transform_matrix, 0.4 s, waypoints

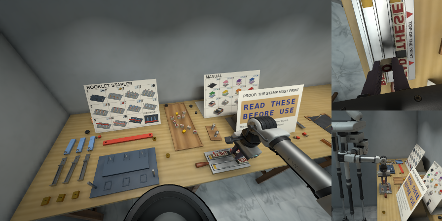R 544 -311 873, 0 0 -100, 94 33 0, 19. Base. Camera 252 7 1420, 72 6 -69, 8 -100 0
matrix: -0.335 0.942 0.003 0.544 0.942 0.335 -0.005 -0.311 -0.005 0.001 -1.000 0.873; gripper: 0.019
base: 0.000 0.000 0.000

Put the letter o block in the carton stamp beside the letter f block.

matrix: -0.262 0.965 -0.006 0.527 0.965 0.261 -0.003 -0.323 -0.001 -0.006 -1.000 0.867; gripper: 0.000
